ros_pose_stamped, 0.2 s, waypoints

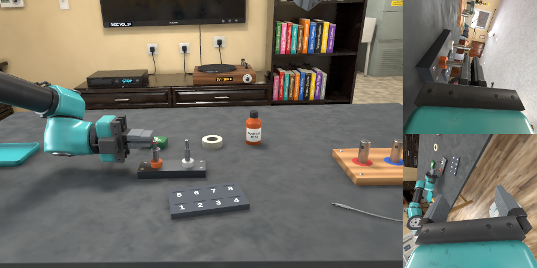R 446 -276 1145, 65 19 -74, -30 -83 -47, 94. L 837 148 879, 35 -94 -1, 1 -1 100, 4. Camera 295 -247 1155, 83 40 -38, 42 -91 -3
right_pose: {position: {x: 0.4457, y: -0.2765, z: 1.1446}, orientation: {x: -0.903, y: 0.228, z: -0.314, w: 0.184}}
right_gripper: {position: 0.0940}
left_pose: {position: {x: 0.8373, y: 0.1480, z: 0.8790}, orientation: {x: 0.698, y: 0.128, z: 0.126, w: 0.693}}
left_gripper: {position: 0.0040}

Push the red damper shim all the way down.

left_pose: {position: {x: 0.8366, y: 0.1482, z: 0.8851}, orientation: {x: 0.699, y: 0.128, z: 0.126, w: 0.693}}
left_gripper: {position: 0.0070}
